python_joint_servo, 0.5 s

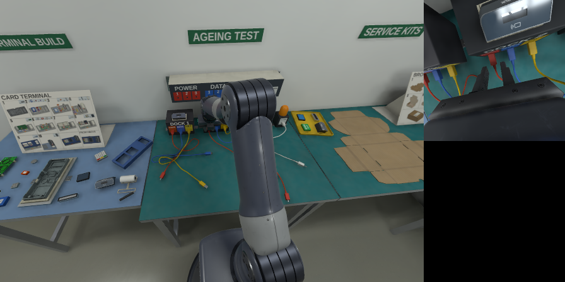R joints -10 46 73 -6 41 13, 655 93 66, 36 0 -93, 1 -100 0, 29. Torso joints 429. Base. Head -6 47. Camera 21 146 654, 68 -7 -73, -10 -99 0
arm.servo_j([-0.178, 0.796, 1.267, -0.100, 0.713, 0.235])
arm.gripper.move(0.029)
torso.move(0.429)
base.move(0.000, 0.000, 0.000)
head.move(-0.104, 0.821)

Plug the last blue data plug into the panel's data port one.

arm.servo_j([-0.284, 0.544, 1.662, -0.316, 0.643, 0.765])
